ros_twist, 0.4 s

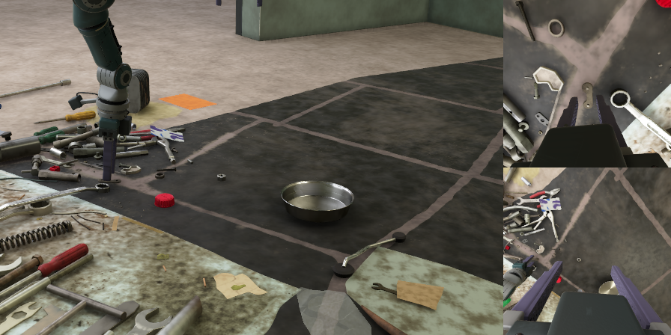R 345 52 386, 0 0 -100, 0 -100 0, 80. L 196 337 24, 5 11 -99, -100 3 -4, 29. Camera -1267 44 624, 93 -2 -37, -1 -100 2

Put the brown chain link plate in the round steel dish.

right_twist: {linear: {x: 0.000, y: 0.000, z: 0.000}, angular: {x: 0.00, y: 0.00, z: 0.00}}
right_gripper: {position: 0.080}
left_twist: {linear: {x: -0.003, y: -0.001, z: -0.002}, angular: {x: 0.00, y: 0.06, z: -0.08}}
left_gripper: {position: 0.029}
